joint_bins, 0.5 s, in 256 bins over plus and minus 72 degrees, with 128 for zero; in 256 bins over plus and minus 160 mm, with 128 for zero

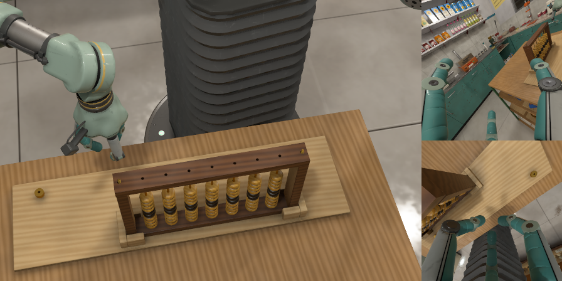R joints 114 73 -112 117 -117 105 -3, 396 -388 1007, 1 1 -100, -98 -22 -1, 27, tips 0 -22 146, 18 11 145, -18 11 146. L joints 15 35 35 118 -110 95 -150, 463 327 1140, 67 -74 -7, -74 -67 -4, 142, tips 0 82 147, 71 -41 147, -71 -41 147. Torso joints 384. Camera 1042 -401 2013, -50 17 -85, 31 95 0

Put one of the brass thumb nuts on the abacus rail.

118 146 122 111 124 114 83 53 128 128 128 128 128 128 128 128 128 128 128 128 128 128 128 128 255 128 128 128 128 128 128 128 128 128 128
